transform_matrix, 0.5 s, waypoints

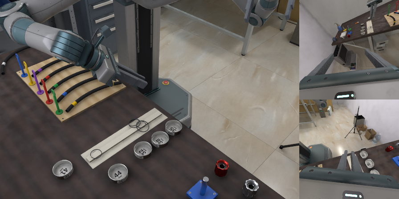R 501 -434 146, 23 72 -65, 94 -34 -5, 15. L 579 71 250, 45 -76 -47, -89 -32 -33, 128. Camera 1058 -833 687, -59 46 -67, 61 79 0
right matrix: 0.255 0.940 0.225 0.501 0.601 -0.337 0.725 -0.434 0.757 -0.049 -0.651 0.146; gripper: 0.015
left matrix: -0.095 -0.887 0.451 0.579 -0.569 -0.324 -0.756 0.071 0.817 -0.329 -0.474 0.250; gripper: 0.128

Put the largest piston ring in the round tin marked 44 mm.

right matrix: 0.252 0.966 0.064 0.530 0.850 -0.252 0.462 -0.417 0.462 -0.062 -0.885 0.125
left matrix: -0.096 -0.887 0.451 0.579 -0.567 -0.323 -0.757 0.071 0.818 -0.329 -0.472 0.250
